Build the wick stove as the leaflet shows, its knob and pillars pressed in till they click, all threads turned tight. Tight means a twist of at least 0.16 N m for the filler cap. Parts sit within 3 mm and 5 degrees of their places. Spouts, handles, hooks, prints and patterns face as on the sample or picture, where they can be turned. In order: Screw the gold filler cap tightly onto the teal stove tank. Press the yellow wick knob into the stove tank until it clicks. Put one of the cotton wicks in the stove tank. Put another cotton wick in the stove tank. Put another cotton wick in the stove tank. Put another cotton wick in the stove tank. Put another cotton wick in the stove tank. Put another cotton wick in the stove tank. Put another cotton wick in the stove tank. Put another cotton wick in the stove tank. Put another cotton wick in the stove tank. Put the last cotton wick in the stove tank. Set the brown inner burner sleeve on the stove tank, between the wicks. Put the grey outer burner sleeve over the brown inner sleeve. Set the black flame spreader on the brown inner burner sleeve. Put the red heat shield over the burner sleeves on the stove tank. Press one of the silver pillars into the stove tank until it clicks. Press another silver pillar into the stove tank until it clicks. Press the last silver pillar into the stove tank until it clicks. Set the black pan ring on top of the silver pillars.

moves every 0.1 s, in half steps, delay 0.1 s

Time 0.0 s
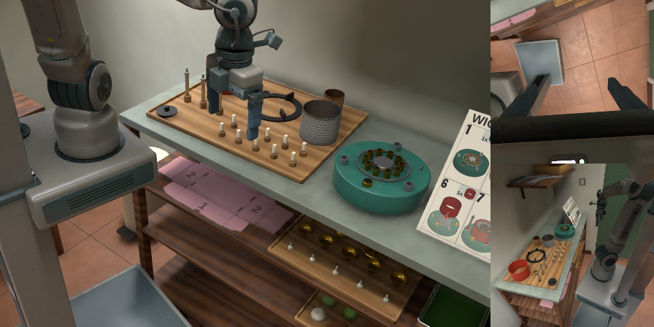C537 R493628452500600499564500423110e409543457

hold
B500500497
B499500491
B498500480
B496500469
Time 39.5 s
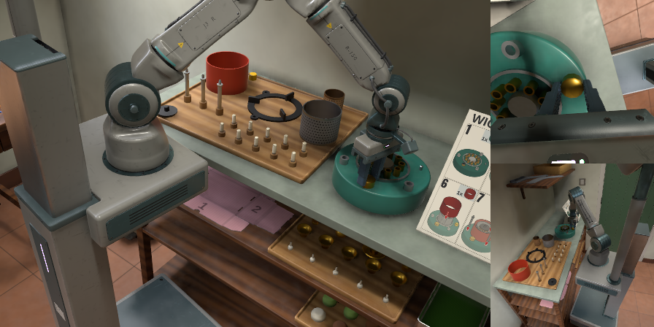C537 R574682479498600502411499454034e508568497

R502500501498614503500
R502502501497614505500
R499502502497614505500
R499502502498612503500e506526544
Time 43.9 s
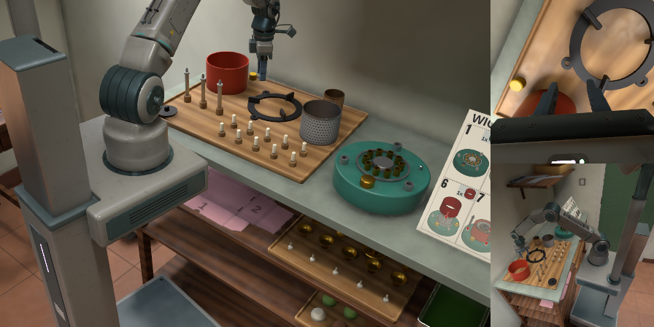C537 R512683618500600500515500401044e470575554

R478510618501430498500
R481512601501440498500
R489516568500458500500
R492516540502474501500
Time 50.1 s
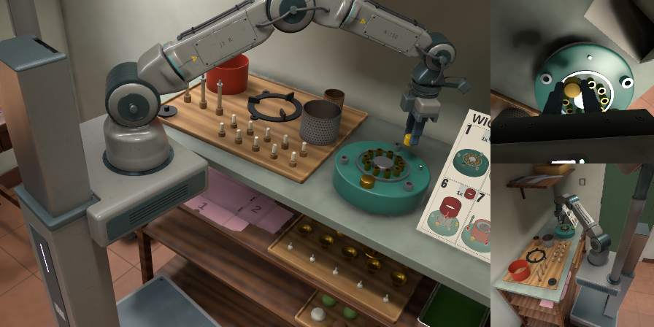C537 R606670503499600500504500400027e519584500

R535542461501508498500
R515534483
R504518498
hold
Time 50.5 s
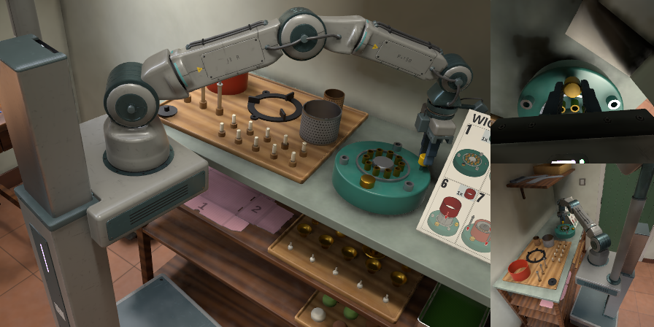C537 R612677495500600500500500400027e526597494

hold
hold
hold
R499502502
R498506503
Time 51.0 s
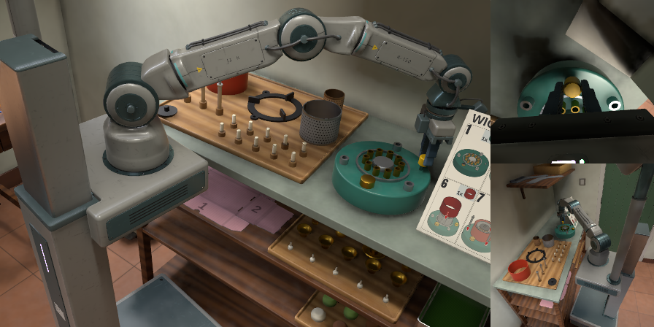C537 R612678496500600500500500400027e526597494

R497508505
R497510505
R498510503
R499512502
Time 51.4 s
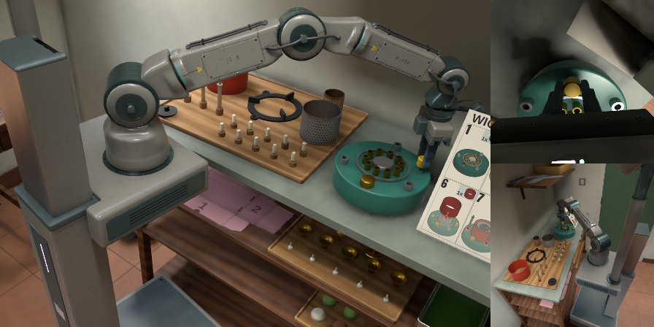C537 R612679496500600500500500400027e526597495

R500512500
R500512500
R500512500
R500512500
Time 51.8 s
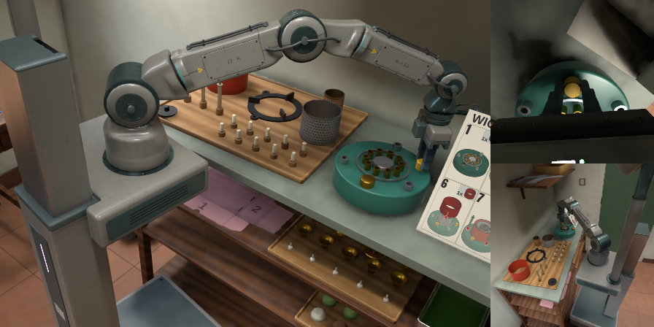C537 R612682496500600500500500400027e527598495

R500512500
R500514500
R500520500
R500524500
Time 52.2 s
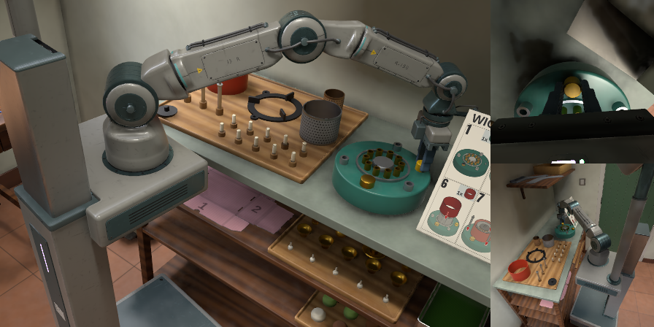C537 R612683496500600500500500400027e527599495

R500528500
R500530500501500503500
hold
hold
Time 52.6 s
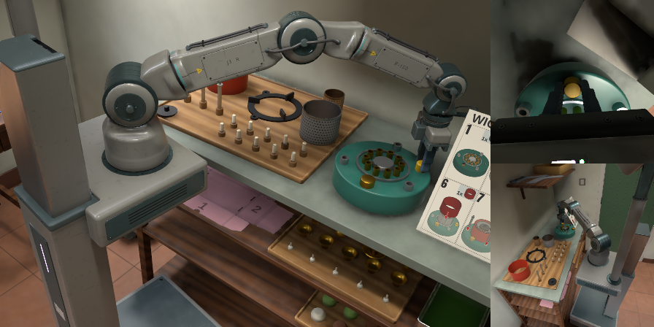C537 R612683496500600501500501400027e527599495

R500512500
R500500500
R500496500
hold
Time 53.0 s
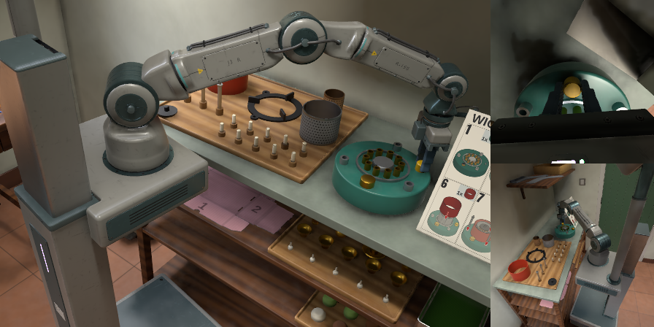C537 R612683496500600501499501400027e527599495

hold
R500498500500500500511
R500500500
hold
R500498500
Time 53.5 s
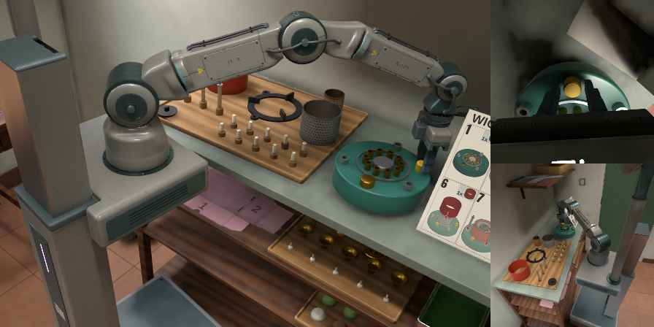C537 R612683496500600500499500400038e527599495

R498476499
R495456501
R481456507500498500500
R465474516500494500500
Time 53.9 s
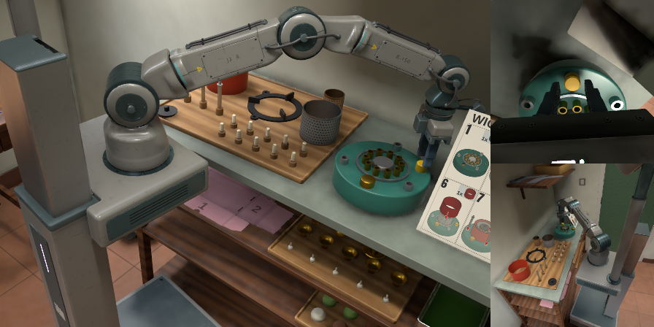C537 R611677497500600501500501400038e526597495

R440488529500488500500
R417494541500484500500e446414535
R398500548500484500500
R389504552500482500488
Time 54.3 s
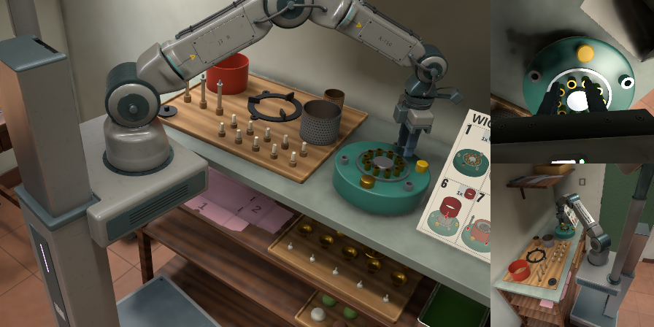C537 R598674503500600501508501400038e518582499

R387506551499482502500
R386506550499482502500
R386506553499480502500
R386506553499480502500
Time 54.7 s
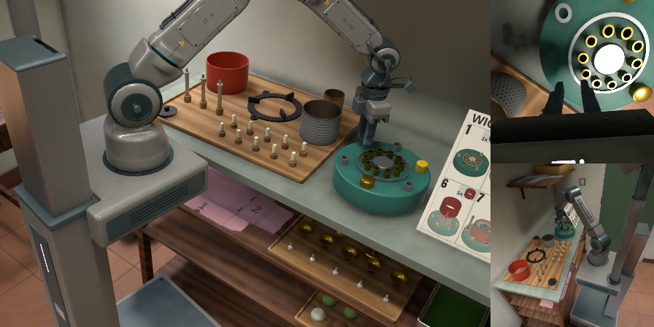C537 R574675514500600500521500402026e504566505

R387510551499482502500
R391514549499482502500
R406520544500484500500
R424526536502486501500
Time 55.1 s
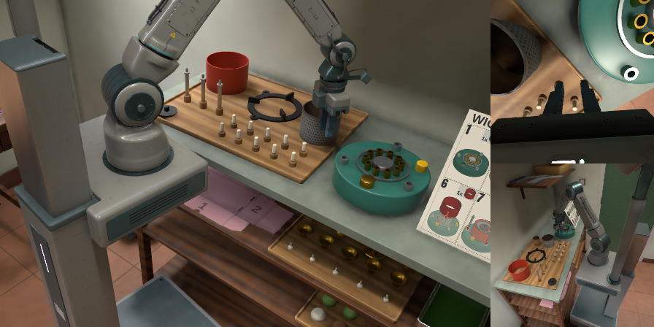C537 R551677524500600499534499406026e491556508

R452530522501490503500
R478526510
R493516503500498500500
hold
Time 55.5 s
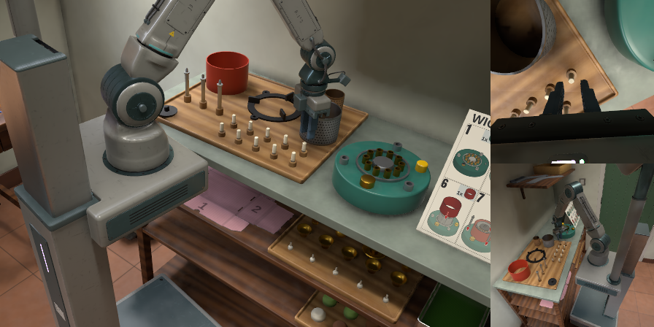C537 R542683528500600500540500408026e488555511

R500500500
hold
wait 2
R498508499
R497520501501500503500
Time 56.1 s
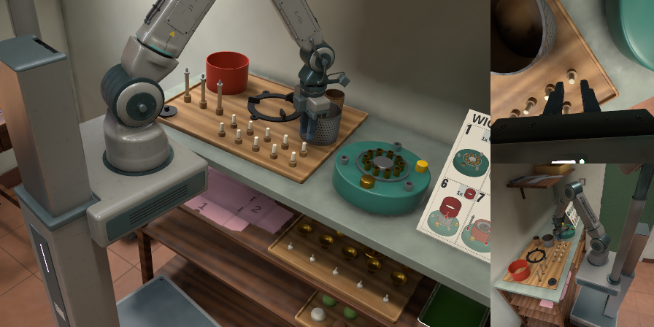C537 R542683528500600500540500408026e488555511

R497534501
R500540500
R498536499
R499526502
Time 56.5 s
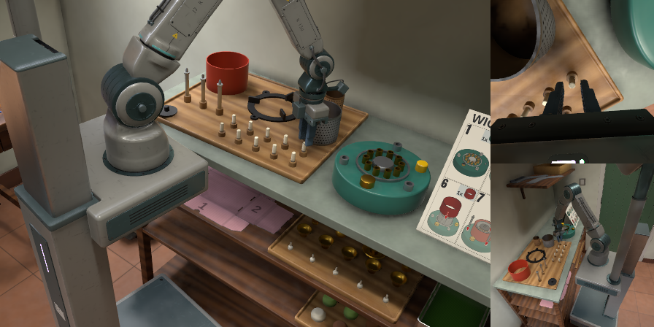C537 R542689528499600500540501408026e492558512

R497514501
R500504500
hold
R500500500500500500482
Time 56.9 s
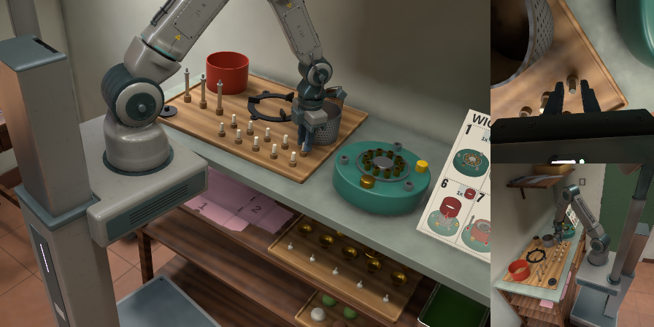C537 R542693528499600500540501408026e494560513

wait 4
R500500500500500500497
hold
hold
R500474500
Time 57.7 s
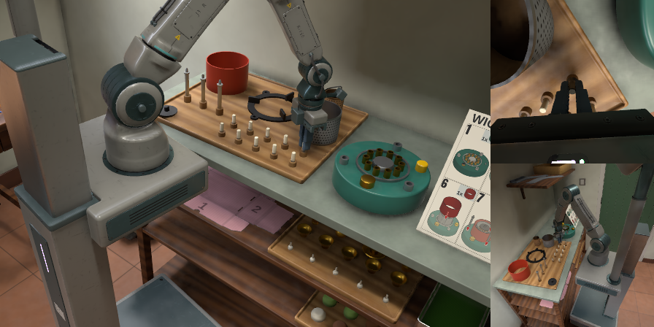C537 R542693528499600500540500408010e494560513

R504446498
R517428491
R535428481
R563438470
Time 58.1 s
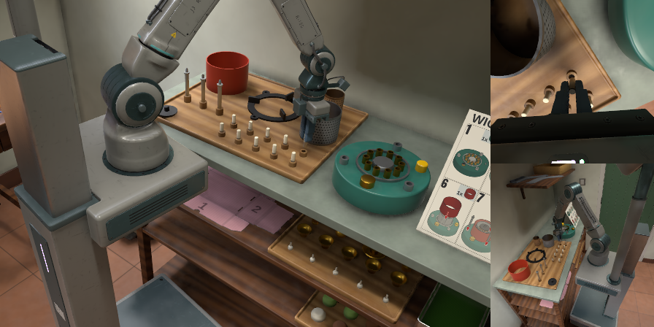C537 R543684528499600500540501408010e490556510

R583452459
R597466456
R601474453
R601478453
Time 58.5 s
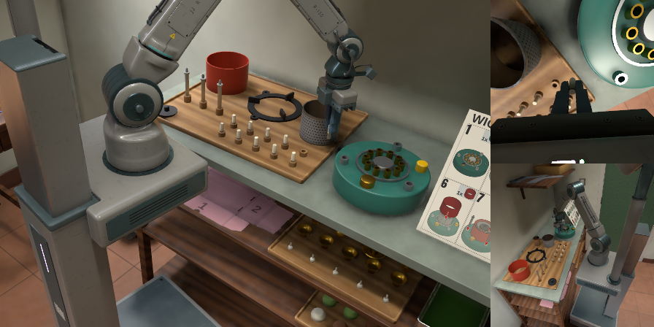C537 R559673520499600500540501408010e493557505

R601480453
R601482453
R601486453
R597494456
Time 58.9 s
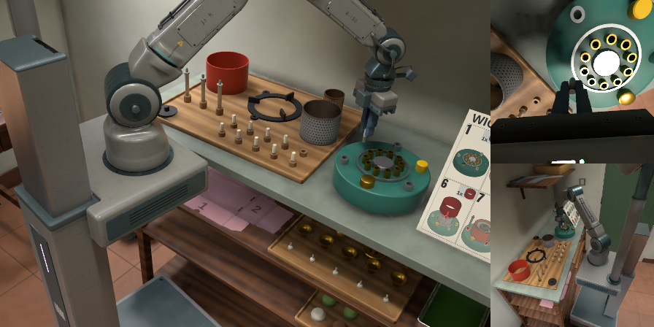C537 R580669511498600501540501408010e504565501

R585504460
R559516472
R532520486
R511514497
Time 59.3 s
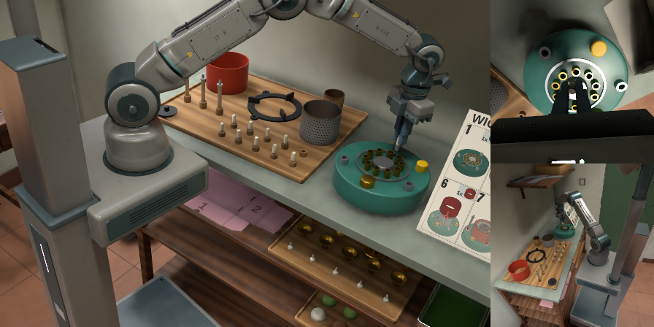C537 R597670503498600501540502409010e515578497

hold
hold
hold
hold
